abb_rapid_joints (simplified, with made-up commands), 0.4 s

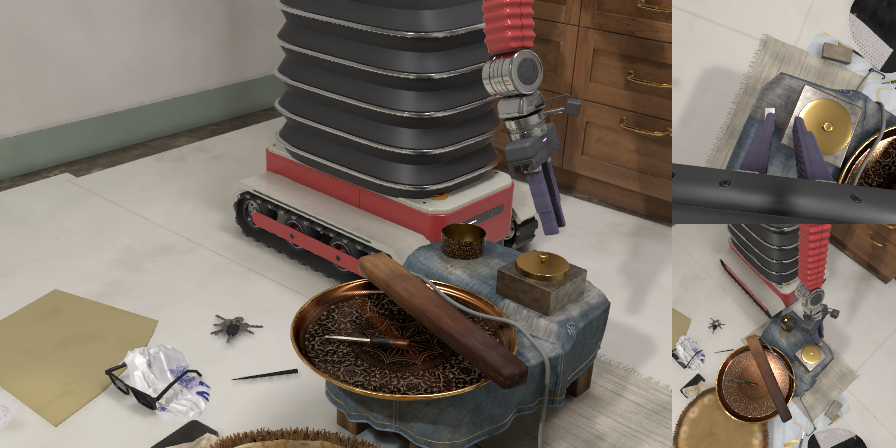R joints 27 94 66 76 15 65, 623 -235 331, 35 10 -93, 25 -97 0, 25. Camera 1366 -1481 981, -65 63 -42, 69 72 0
MoveAbsJ [27.3,94.2,65.7,75.5,14.8,65.2], v10, fine, tool0;
g_MoveTo 24.8;

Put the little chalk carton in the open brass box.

MoveAbsJ [24.1,101.0,54.2,40.2,17.7,97.1], v400, fine, tool0;
